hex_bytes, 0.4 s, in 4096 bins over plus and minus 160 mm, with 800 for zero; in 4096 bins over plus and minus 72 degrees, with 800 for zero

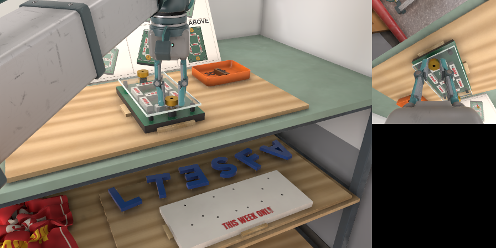R -32 276 611, 0 100 0, -100 0 2, 25. Base. Camera 347, -1 48 88, 100 1 0

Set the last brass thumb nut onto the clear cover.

80D7FD7F680080082FD40800800800
